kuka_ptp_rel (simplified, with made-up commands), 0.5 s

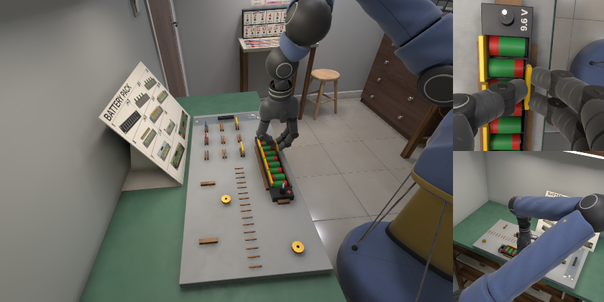R joints -15 130 14 129 -68 29 -8, 506 -475 898, -12 -6 -99, -87 50 8, 0, tips 0 -11 175, 15 10 178, -15 9 177. Torso joints 470. Base. Camera 930 -92 1332, -40 -66 -64, -83 55 -5

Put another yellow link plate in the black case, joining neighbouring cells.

PTP_REL {A1 3.84, A2 -5.39, A3 -2.63, A4 -0.08, A5 0.92, A6 -0.50, A7 -2.37}
